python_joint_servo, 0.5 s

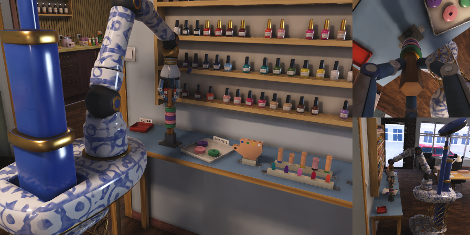R joints -9 21 -4 100 2 60 160, 506 44 228, -1 0 -100, -91 -41 1, 23, tips 0 -19 146, 16 9 147, -18 10 146. Torso joints 448. Base. Camera -602 -709 563, 80 52 -31, 55 -84 0
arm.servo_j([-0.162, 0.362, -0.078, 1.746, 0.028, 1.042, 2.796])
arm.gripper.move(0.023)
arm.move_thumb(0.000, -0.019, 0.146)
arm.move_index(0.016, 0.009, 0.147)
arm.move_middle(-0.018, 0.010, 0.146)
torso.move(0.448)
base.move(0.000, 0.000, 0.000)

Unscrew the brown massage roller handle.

arm.servo_j([-0.113, 0.362, -0.015, 1.747, -0.002, 1.039, 2.438])
arm.gripper.move(0.018)
arm.move_thumb(0.000, 0.010, 0.127)
arm.move_index(-0.019, -0.011, 0.117)
arm.move_middle(0.017, -0.010, 0.117)
